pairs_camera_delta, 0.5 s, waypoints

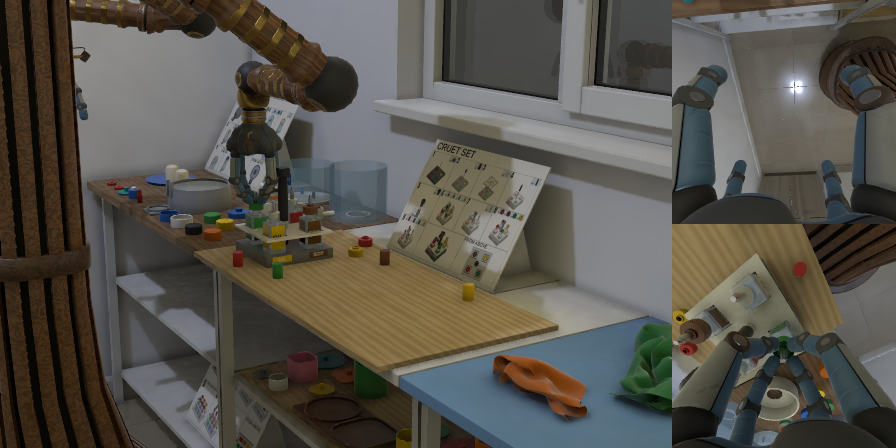R -193 -67 2426, 0 97 25, -67 -18 72, 24, tips 0 -22 179, 21 -1 178, 0 21 179, -22 0 179. L -772 -300 2699, 0 97 25, 94 8 -32, 195, tips 0 110 179, 110 0 179, 0 -110 179, -110 0 179. Base. Camera 698, 0 -97 -25

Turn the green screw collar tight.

R: position x=+0 y=-4 z=-1 rotation rx=+0.3 ry=+29.1 rz=+7.3 grip=+1 thumb thumb_x=+0 thumb_y=+0 thumb_z=+0 index index_x=+2 index_y=+2 index_z=+2 middle middle_x=+0 middle_y=+0 middle_z=+0 ring ring_x=+0 ring_y=+0 ring_z=+0 | L: position x=+1 y=+0 z=+0 | base forward=+0 left=+0 turn_left=+0.0
